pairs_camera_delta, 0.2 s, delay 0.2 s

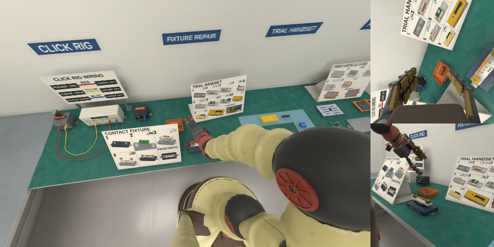R 34 10 820, -28 -35 90, 46 77 44, 89. Base. Camera 939, 0 -50 -87

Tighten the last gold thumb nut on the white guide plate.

position x=-1 y=-4 z=-3 rotation rx=+1.4 ry=-0.4 rz=+0.2 | base forward=+0 left=+0 turn_left=+0.0
